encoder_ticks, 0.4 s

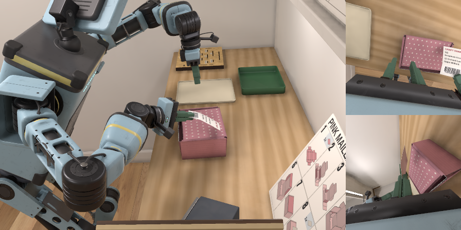R joints 108 54 -87 138 -163 49 -19, 507 -82 162, 74 58 -34, -27 -20 -94, 0. L joints 141 30 -95 96 102 -91 66, 533 125 204, 10 0 -99, 0 -100 0, 36. Torso joints 351. Base. Camera 576 -1161 764, -10 87 -48, 99 7 -8
3276,2664,1061,3615,189,2602,1837,0,3656,2388,965,3140,3214,1015,2795,36,351,0,0,2048

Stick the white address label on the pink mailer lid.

2937,2505,1372,3592,179,2677,1578,0,3656,2389,965,3140,3214,1015,2795,36,351,0,0,2048
